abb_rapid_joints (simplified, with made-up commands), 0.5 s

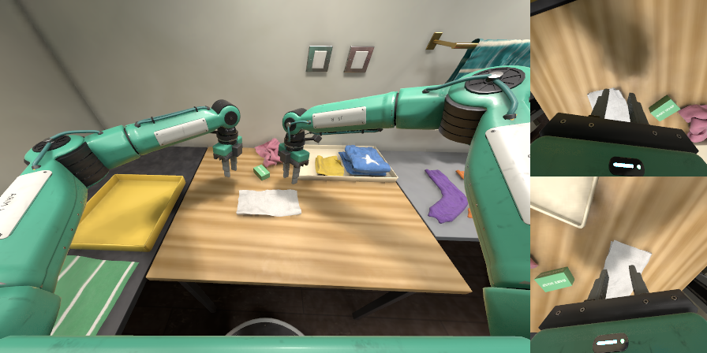R joints 109 20 -122 84 -58 73 109, 618 -93 875, -18 2 -98, -83 -55 13, 39. L joints 89 28 -87 85 92 -98 123, 634 129 896, -10 4 -99, 91 -40 -11, 35. Torso joints 536. Base. Head 0 43. Camera 139 0 1331, 73 0 -69, 0 -100 0
T_ROB_R: MoveAbsJ [109.4,19.8,-122.1,84.0,-58.4,73.1,108.5], v10, fine, tool0;
T_ROB_R: g_MoveTo 38.8;
T_ROB_L: MoveAbsJ [89.2,27.9,-87.2,85.1,92.4,-97.5,123.5], v10, fine, tool0;
T_ROB_L: g_MoveTo 34.9;
Set_torso [535.6];
Set_base [0.0,0.0,0.0];
Set_head [0.1,43.1];

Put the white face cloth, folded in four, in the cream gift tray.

T_ROB_R: MoveAbsJ [108.4,17.6,-120.3,88.5,-64.3,70.6,97.0], v100, fine, tool0;
T_ROB_R: g_MoveTo 47.8;
T_ROB_L: MoveAbsJ [90.0,30.0,-87.5,84.2,86.1,-94.6,102.5], v100, fine, tool0;
